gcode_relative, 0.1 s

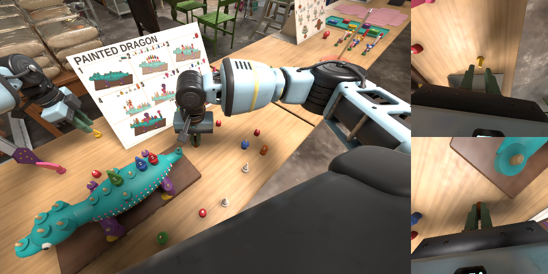R 503 -122 29, 0 -1 -100, 39 92 -1, 7. L 684 198 62, -2 -21 -98, 100 -8 0, 24. Base. Camera 199 -29 472, 56 -24 -80, -39 -92 0

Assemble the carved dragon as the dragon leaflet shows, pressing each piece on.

T1 G91 G1 X-1.0 Y0.3 Z2.2 A0.0 B0.0 C0.0 S0.1
